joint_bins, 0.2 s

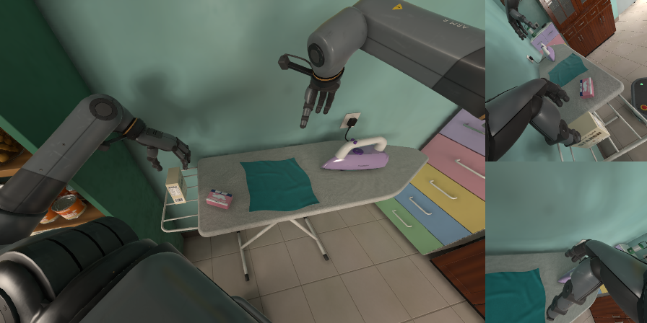R joints 106 25 -67 61 -110 85 -122, 616 123 1167, 0 0 -100, 100 0 0, 96, tips 17 -13 122, 29 106 124, 6 107 125, -18 107 121. L joints -41 55 60 132 108 -89 -37, 308 444 1032, 0 0 -100, -70 72 0, 64, tips 17 -6 124, 27 -87 125, 6 -87 125, -16 -87 121. Torso joints 648. Camera 119 45 1407, 61 40 -69, 55 -84 0

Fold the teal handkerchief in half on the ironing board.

128 128 128 128 128 128 128 255 128 128 128 128 128 128 128 128 128 128 128 128 128 129 128 128 128 128 129 171 128 128 128 128 128 128 128 128 128 128 128 128 128
